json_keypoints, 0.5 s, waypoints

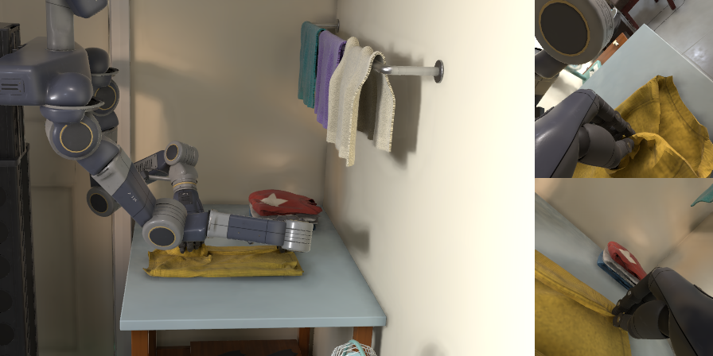R 570 15 29, 8 54 -84, 0 84 55, 0, tips 15 42 125, 22 51 126, 4 49 127, -13 47 122, -28 49 110. L 319 -22 45, 10 -4 -99, -3 100 -4, 0, tips 14 -41 123, 22 -51 126, 3 -50 125, -13 -47 122, -28 -49 109. Base. Camera 287 -1722 740, 13 95 -29, 99 -12 5
{"right": {"points": [560.3, -50.8, 129.0, 569.7, 6.1, 23.3, 569.6, 22.9, 34.2], "thumb": [15.3, 42.3, 125.1], "index": [22.0, 51.4, 125.9], "middle": [3.9, 48.6, 126.5], "ring": [-12.7, 46.8, 121.9], "little": [-28.0, 48.8, 109.6]}, "left": {"points": [306.7, -17.5, 164.0, 318.9, -12.4, 44.3, 319.4, -32.4, 45.2], "thumb": [14.4, -40.7, 123.3], "index": [21.7, -51.2, 126.0], "middle": [3.1, -49.5, 125.3], "ring": [-12.7, -46.8, 122.0], "little": [-27.6, -48.9, 109.1]}, "base": [0.0, 0.0, 0.000]}

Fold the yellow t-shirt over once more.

{"right": {"points": [560.7, -76.2, 126.4, 570.6, -17.3, 21.9, 570.4, -0.8, 33.1], "thumb": [19.1, 76.6, 107.7], "index": [19.1, 31.7, 117.1], "middle": [5.1, 37.1, 119.7], "ring": [-12.7, 47.2, 121.6], "little": [-27.6, 49.7, 109.6]}, "left": {"points": [306.5, -29.9, 162.1, 318.8, -20.6, 42.6, 319.4, -40.5, 42.8], "thumb": [19.2, -69.3, 109.1], "index": [18.8, -29.9, 115.8], "middle": [4.7, -40.8, 120.6], "ring": [-12.7, -47.6, 122.0], "little": [-27.1, -48.9, 109.0]}, "base": [0.3, 0.6, 0.000]}
